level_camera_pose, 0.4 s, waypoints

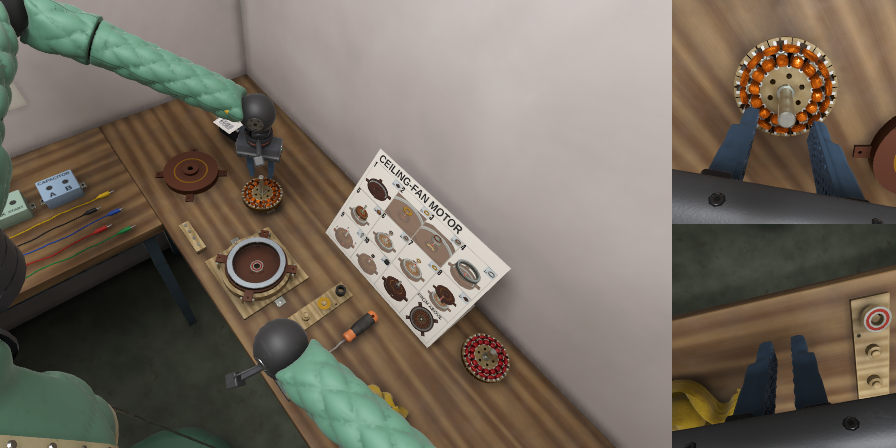R -21 849 196, 0 100 0, -62 0 78, 14. L -118 850 740, 0 100 -1, -99 0 12, 42. Base. Camera 1801, 9 82 56, 99 -10 0
R495712299500600500438500578014 L470713435500600499401500512042 B500500500

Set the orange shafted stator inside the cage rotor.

L470725434500600500401500512042
